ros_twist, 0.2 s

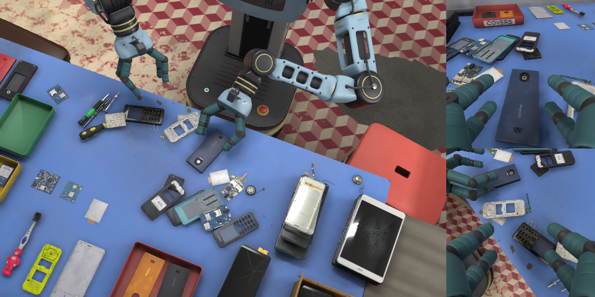R 527 -132 892, 35 46 -82, 79 -61 -1, 60, tips 19 -38 131, 19 38 131, -19 38 131, -19 -37 131. L 568 63 807, 88 -18 -44, -21 -98 0, 61, tips 19 39 131, 19 -38 131, -19 -38 131, -19 38 131. Camera 1030 204 1867, -38 -10 -92, -36 93 5

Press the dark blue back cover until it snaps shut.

right_twist: {linear: {x: 0.000, y: 0.000, z: 0.000}, angular: {x: 0.00, y: 0.00, z: 0.00}}
right_gripper: {position: 0.060}
right_thumb: {thumb_x: 0.000, thumb_y: 0.000, thumb_z: 0.000}
right_index: {index_x: 0.000, index_y: 0.000, index_z: 0.000}
right_middle: {middle_x: 0.000, middle_y: 0.000, middle_z: 0.000}
right_ring: {ring_x: 0.000, ring_y: 0.000, ring_z: 0.000}
left_twist: {linear: {x: 0.032, y: -0.006, z: -0.007}, angular: {x: 0.10, y: 0.46, z: 0.04}}
left_gripper: {position: 0.046}
left_thumb: {thumb_x: 0.000, thumb_y: -0.045, thumb_z: 0.000}
left_index: {index_x: 0.000, index_y: 0.046, index_z: 0.000}
left_middle: {middle_x: 0.000, middle_y: 0.047, middle_z: 0.000}
left_ring: {ring_x: 0.000, ring_y: -0.047, ring_z: 0.000}
